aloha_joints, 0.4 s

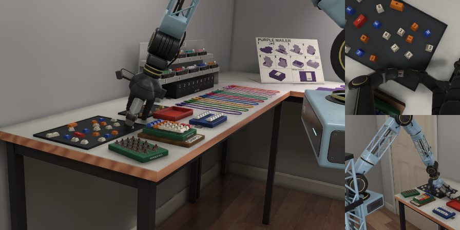R joints 30 37 7 117 46 11 11, 680 -228 10, 36 5 -93, 16 -99 1, 18, tips 0 -22 158, 30 124 157, 0 19 160, -30 119 162. Torso joints 455. Camera 287 899 340, 21 -95 -24, -97 -23 4
[0.530, 0.648, 0.115, 2.048, 0.795, 0.187, 0.192, 0.12, 0.000, -0.022, 0.158, 0.030, 0.124, 0.157, 0.000, 0.019, 0.160, -0.030, 0.119, 0.162, 0.455]

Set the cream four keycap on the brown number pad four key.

[0.584, 0.673, 0.156, 2.033, 0.804, 0.202, 0.164, 0.12, 0.000, -0.022, 0.159, 0.030, 0.124, 0.157, 0.000, 0.019, 0.160, -0.030, 0.126, 0.155, 0.454]
